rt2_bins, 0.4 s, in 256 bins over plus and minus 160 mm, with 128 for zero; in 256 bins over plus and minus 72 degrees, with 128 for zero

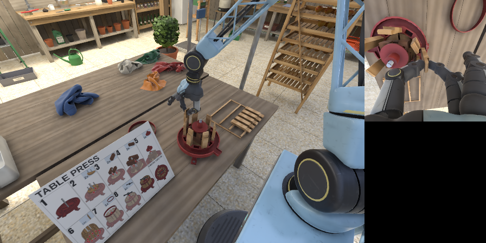R 609 -139 202, 12 -1 -99, 99 -5 12, 2, tips 0 -12 175, 30 98 175, 0 13 178, -30 94 176. Camera 219 372 744, 46 -55 -70, -76 -65 2

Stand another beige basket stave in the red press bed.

0 117 128 125 127 126 127 255 128 128 128 128 128 128 128 128 128 128 128 128
